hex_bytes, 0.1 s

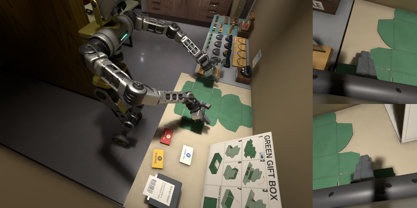R 312 697 433, 68 68 -28, -38 0 -92, 0. L 459 697 789, 68 68 -28, -39 0 -92, 0. Base. Camera 1574, 1 78 63, 100 -2 0

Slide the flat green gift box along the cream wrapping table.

7F980180B800800800FFA7F6801809800800800FFF800800800
